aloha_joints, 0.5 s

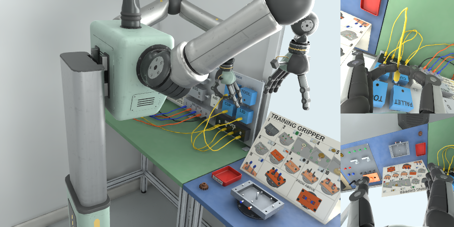R joints 151 44 -136 108 -80 38 51, 479 -313 1336, 0 0 -100, 0 100 0, 126, tips 0 -75 145, 23 74 147, 0 74 147, -23 74 147. L joints 114 18 -119 96 -68 14 101, 566 103 1154, 9 4 -99, -43 90 0, 1, tips 0 12 129, 23 -84 143, 0 -7 131, -23 -78 145. Torso joints 913. Base. Camera -353 -964 1707, 47 78 -42, 87 -49 6
[1.987, 0.323, -2.071, 1.673, -1.192, 0.253, 1.766, 0.01, 0.000, 0.012, 0.129, 0.023, -0.084, 0.143, 0.000, -0.007, 0.131, -0.023, -0.078, 0.145, 2.636, 0.761, -2.377, 1.892, -1.397, 0.670, 0.885, 1.00, 0.000, -0.075, 0.145, 0.023, 0.074, 0.147, 0.000, 0.074, 0.147, -0.023, 0.074, 0.147, 0.913, 0.000, 0.000, 0.000]

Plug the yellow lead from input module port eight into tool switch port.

[1.909, 0.193, -2.150, 1.374, -1.106, 0.314, 1.367, 0.00, 0.000, -0.004, 0.118, 0.023, -0.088, 0.141, 0.000, 0.017, 0.113, -0.023, -0.077, 0.146, 2.638, 0.762, -2.376, 1.895, -1.398, 0.671, 0.886, 1.00, 0.000, -0.075, 0.145, 0.023, 0.074, 0.147, 0.000, 0.074, 0.147, -0.023, 0.074, 0.147, 0.913, 0.000, 0.000, 0.000]
